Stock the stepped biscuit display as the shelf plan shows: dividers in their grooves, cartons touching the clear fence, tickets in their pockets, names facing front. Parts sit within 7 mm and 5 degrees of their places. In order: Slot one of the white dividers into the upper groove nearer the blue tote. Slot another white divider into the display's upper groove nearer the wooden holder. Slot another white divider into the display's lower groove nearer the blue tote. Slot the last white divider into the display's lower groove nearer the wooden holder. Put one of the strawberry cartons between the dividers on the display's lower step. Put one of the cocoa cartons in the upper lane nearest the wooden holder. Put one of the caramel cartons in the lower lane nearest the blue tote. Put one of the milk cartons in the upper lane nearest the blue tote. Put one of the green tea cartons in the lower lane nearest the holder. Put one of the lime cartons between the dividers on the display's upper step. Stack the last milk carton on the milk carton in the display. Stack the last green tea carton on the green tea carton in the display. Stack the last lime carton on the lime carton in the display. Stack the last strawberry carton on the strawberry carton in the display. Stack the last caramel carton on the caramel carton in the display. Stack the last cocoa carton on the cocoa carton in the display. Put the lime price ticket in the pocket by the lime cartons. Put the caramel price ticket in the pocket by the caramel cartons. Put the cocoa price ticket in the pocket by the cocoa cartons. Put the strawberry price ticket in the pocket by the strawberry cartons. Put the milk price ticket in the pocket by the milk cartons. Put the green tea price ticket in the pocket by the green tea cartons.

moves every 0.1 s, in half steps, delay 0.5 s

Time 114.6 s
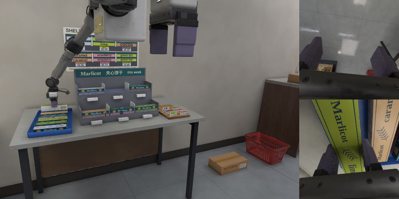C515 R325617616500600500536500407045e372505610 L511507353500600500462500592094e429459362

R559462411e507462519
R561468410
R562470411
R569474416
R577476425
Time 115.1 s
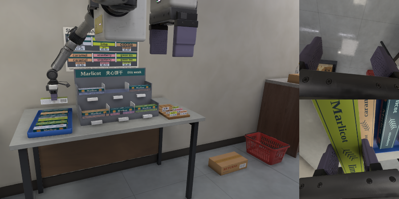C515 R330602609499600501536501407045e374488622 L511508353500600500462500592094e429459362

R588478439499494499500
R599478459499486499500
R603480478500470497500
R598482490501446499500
R591482497500428500500
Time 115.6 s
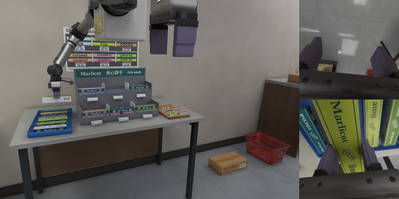C515 R346593586500600500536501407045e376482625 L511507353500600500462500592094e429459362

R583482501500422500500
R581482501499422499500
R578482498499422499500
R575480504500422500500
R572478509500422500500
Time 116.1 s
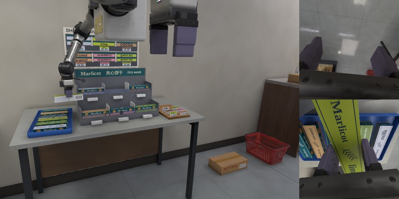C515 R371587575500600501557500418045e381480629 L511507353500600500462500592094e429458362

R569478515500422500500
R567478522501422499500
R564476525500422500500
R561476530500422500500
R560476534500422500500
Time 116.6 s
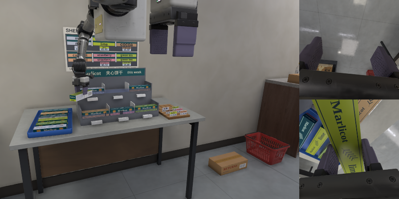C515 R392582575500600500597500476045e385478632 L511507353500600500462500592094e429458362

R557476537500422500500
R552476544500422500500
R547476552500422500500
R542476562501422499500
R538476569501422499500
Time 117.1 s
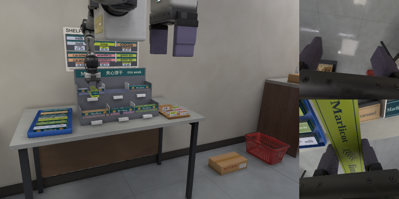C515 R410576581500600500589500546045e391473636 L511507353500600500462500592094e429458362

R536476573500422500500e529434511
R533476576500422500500e531438507
R533478584500428500500e524440502
R532480596500436500500
R531484600501452499500e506462495
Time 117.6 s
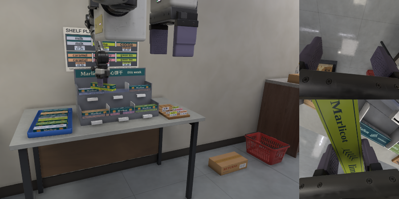C515 R423570593500600500536500593045e398462640 L511507353500600500462500592094e429458362

R528492594501476499500e492482494
R523500577500492500500e489496497
R515502557e493504498
R509500533
R504500513
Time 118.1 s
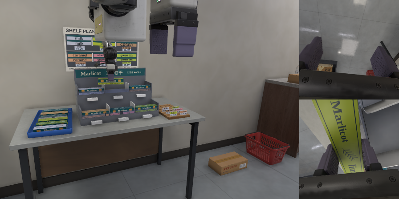C515 R433564615500600500469500595045e404446641 L511507353500600500462500592094e429459362

R500500503
hold
hold
R500510500
R499524499
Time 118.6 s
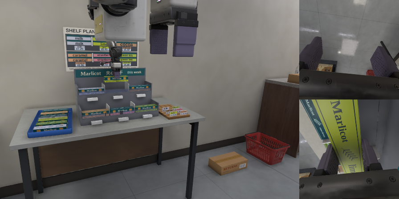C515 R438563633500600500458500591045e403444640 L511507353500600500462500592094e429458362

R499544499e477554499
R500560500
R501570499
R500570497
R500554497
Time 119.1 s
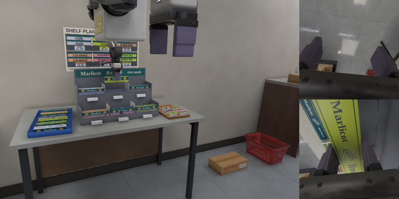C515 R438565633500600500458500591045e402445640 L511508353500600500462500592094e429458362

R500532497
R500512500
R500502500
hold
hold
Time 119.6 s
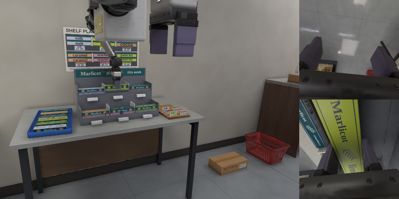C515 R438581633500600500458500591045e398463640 L511507353500600500462500592094e429459362

R500502500500500500513
hold
hold
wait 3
R500486500
R500462497
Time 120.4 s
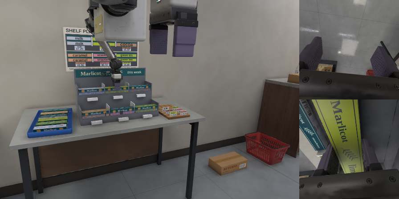C515 R438584633500600500458500591045e398467640 L511508353500600500462500592094e429458362

R498448486
R493452463
R486474433
R480498412
R470516401500502500500
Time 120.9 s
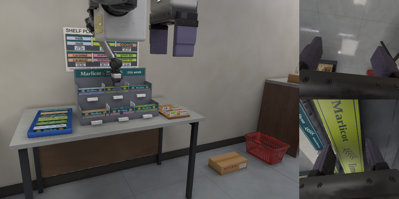C515 R438582633500600500458500591058e398466640 L511507353500600500462500592094e429459362

R461526403
R449530411499502501500
R437530416499502501500
R430530423499504499500
R427530426
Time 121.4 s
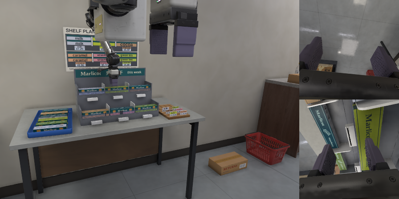C515 R434575617500600501458499591058e398458640 L511508353500600500462500592094e429459362

R426528427500502500500
R426528427
R424528428500504500500e465550472
R423528430
R422528428
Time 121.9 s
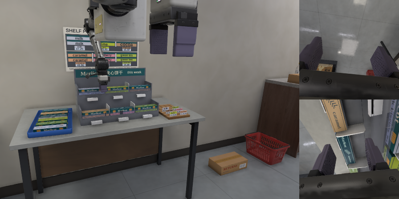C515 R419583595500600500461500592058e395470638 L511507353500600500462500592094e429459362

R424528428500502500500
R424528428
R423528430500504503500
R424528428
R424528428500502500500
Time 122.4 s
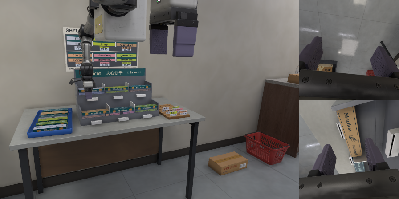C515 R399590576501600500463500593058e387483632 L511507353500600500462500592094e429459362

R424530428500502500500
R423532430500502500500
R427536431500502500500
R430542434
R441552443
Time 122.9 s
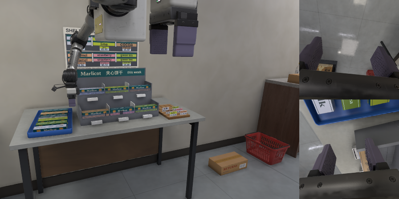C515 R378598557500600500465500594058e377496620 L511507353500600500462500592094e429459362

R456562459
R477562478
R493550493
R500530500
R500512503
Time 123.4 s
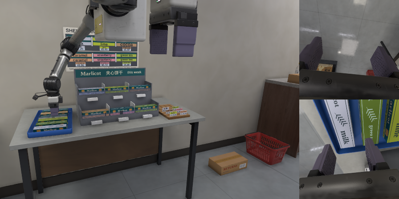C515 R359608539501600500466500594058e367507602 L511507353500600500462500592094e429459362

hold
R500500500
hold
R500508500500502500500
R499522499
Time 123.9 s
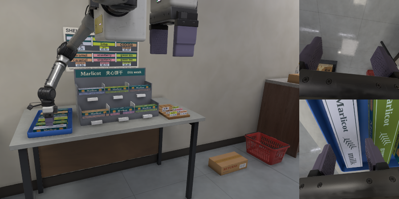C515 R354620535500600500466500594058e366516591 L511507353500600500462500592094e429459362

R500532497
R501534499499500501500
R501526501
hold
hold
hold
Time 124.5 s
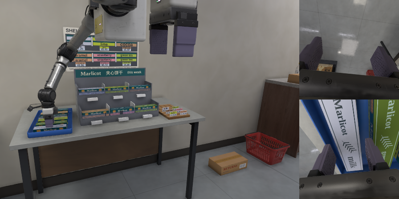C515 R354624535500600500467500594058e367517590 L511508353500600500462500592094e429459362

R500500500
R500500500500500500481
hold
hold
hold
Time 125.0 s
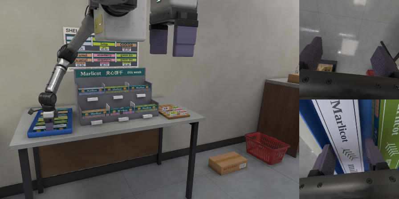C515 R354628535500600500467500594058e368520587 L511507353500600500462500592094e429459362

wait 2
R500492500
R500474500
R501450504
R505426514
R515416530
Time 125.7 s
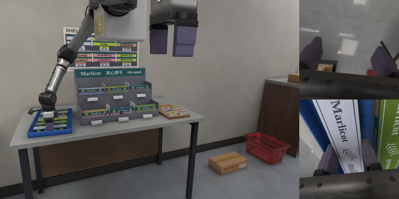C515 R354628535500600500467500594045e368520587 L511507353500600500462500592094e429459362

R524416546500498500500
R532422560
R538426569501496499500
R539430573
R537432575
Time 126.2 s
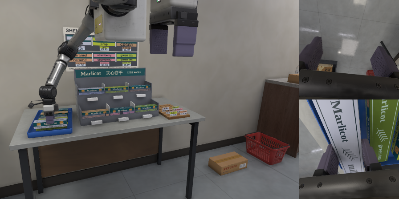C515 R355616537499600500467500594045e366514594 L511507353500600500462500592094e429459362

R539432576500496500500
R540434575
R540436575500496497500
R540436575
R539434576500498500500
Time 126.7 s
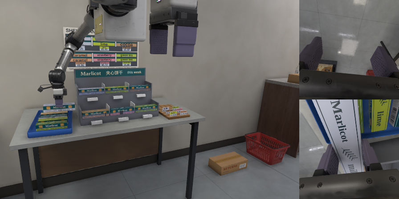C515 R364595554499600500465500594045e371498613 L511507353500600500462500592094e429459362

R542436576500496500500
R543440578
R546444578500496500500
R547454582
R545472589501496499500e563424517
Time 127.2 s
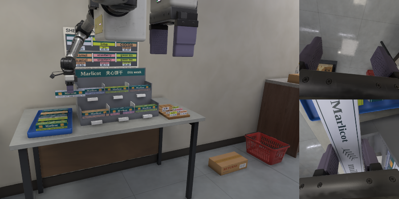C515 R375578573500600500462500593045e383478631 L511507353500600500462500592094e429459362

R542488592
R538498585
R530502570
R520502550
R512502530
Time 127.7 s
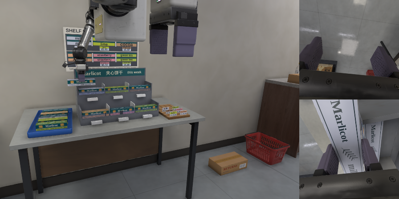C515 R387563594500600500459500591045e400454641 L511507353500600500462500592094e429459362

hold
hold
hold
R499510499
R500524497
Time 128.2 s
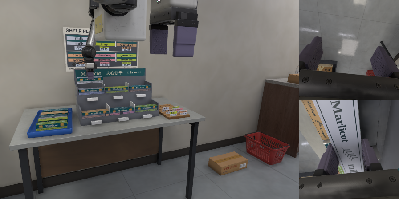C515 R395563613500600500458500591045e409442642 L511507353500600500462500592094e429458362

R500538497
R501546499
R499540499
R500526500
R501512501
hold
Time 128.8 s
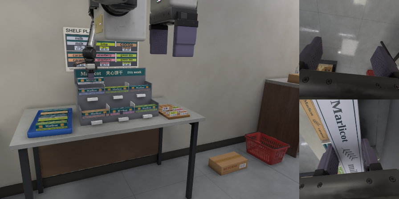C515 R395565613500600500458500591045e408444642 L511508353500600500462500592094e429458362

hold
R500502500500500500513
hold
hold
hold
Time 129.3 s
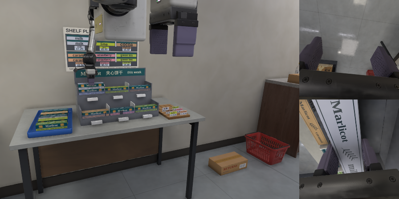C515 R396574613500600500458500591045e404452642 L511507353500600500462500592094e429458362

hold
hold
R500494500
R499472499e520476503
R497450494e531458504
R488446473
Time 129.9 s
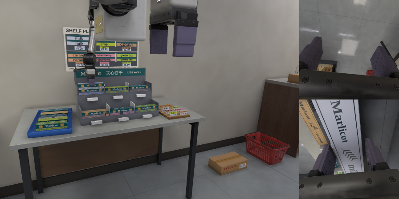C515 R396574613500600500458500591058e404452642 L511507353500600500462500592094e429458362

R476458446
R464482421500502500500
R456504407
R451522401500502500500
R448532406500504500500
R446546416
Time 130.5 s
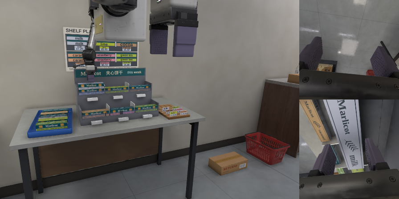C515 R395566611500600500458500591058e408445642 L511508353500600500462500592094e429459362

R443556425
R441564429499502501500
R440568433499504501500e434578447
R440572439500504500500
R438572440
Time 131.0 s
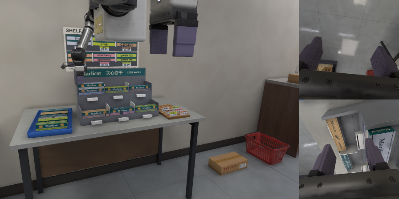C515 R383567588500600500460500592058e396459639 L511507353500600500462500592094e429459362

R442574442500502500500
R444576443500504500500
R446580446
R451582450
R462582462
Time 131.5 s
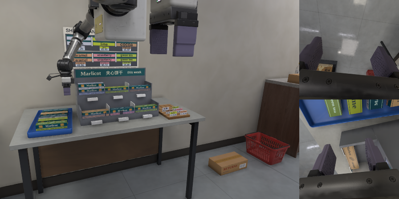C515 R367584569500600500463500593058e378482627 L511507353500600500462500592094e429458362

R475580474500502503500
R489564488
R497544497
R500522503
hold
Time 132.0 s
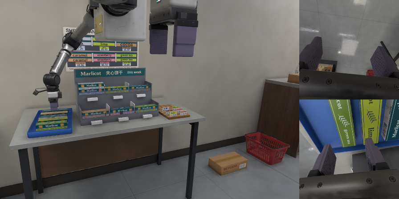C515 R352605555501600500465500594058e368500609 L511507353500600500462500592094e429458362

hold
hold
R499516501499500499500
R499530501
R500536500
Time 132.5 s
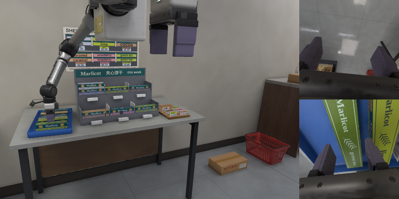C515 R349620551500600500466500594058e367510599 L511507353500600500462500592094e429458362

R500532497
R500518500
R500506500
hold
hold
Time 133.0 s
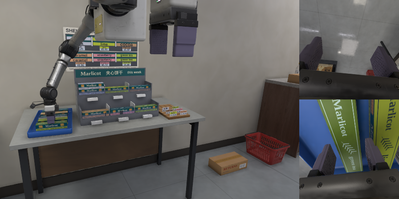C515 R349624552500600500466501594058e367512597 L511507353500600500462500592094e429458362

R500500500500498500481
R500500500
R500500500500500500500
hold
hold
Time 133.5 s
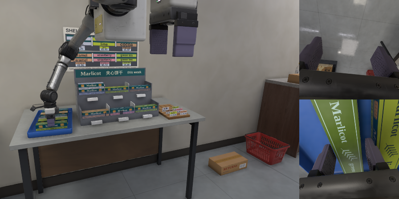C515 R348628552500600500466500594058e368515595 L511507353500600500462500592094e429458362

hold
R500496500
R500480500
R500460500
R505434506
R514414509
R533406518
